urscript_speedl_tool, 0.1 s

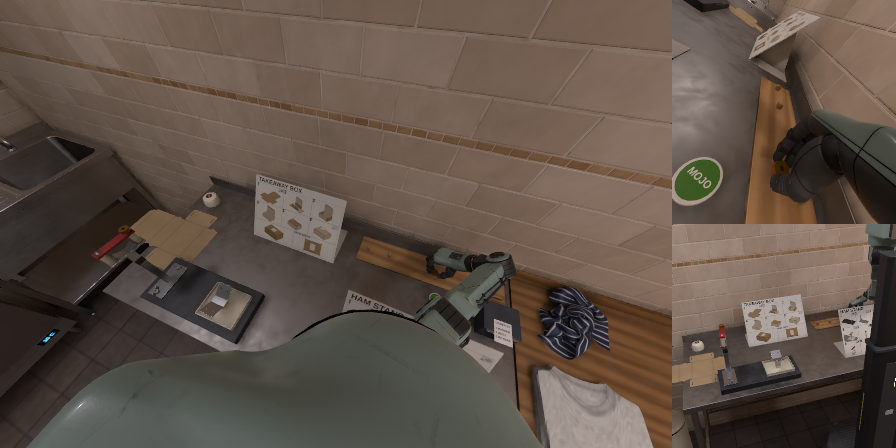R 412 866 403, -3 100 4, -69 -5 72, 18, tips 19 34 149, 31 70 150, 8 72 149, -13 49 72. Base. Head 24 53. Camera 913, 0 80 60, 100 0 0

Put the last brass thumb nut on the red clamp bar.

speedl(in_tool([-0.001, 0.149, -0.116, 0.00, 0.00, -0.25]), a=5)
rq_move(248)
set_thumb([0.007, 0.016, -0.004])
set_index([0.000, 0.000, 0.000])
set_middle([0.000, 0.000, 0.000])
set_ring([0.000, 0.002, -0.019])
set_base([0.000, 0.000, 0.00])
set_head([0.00, 0.00])
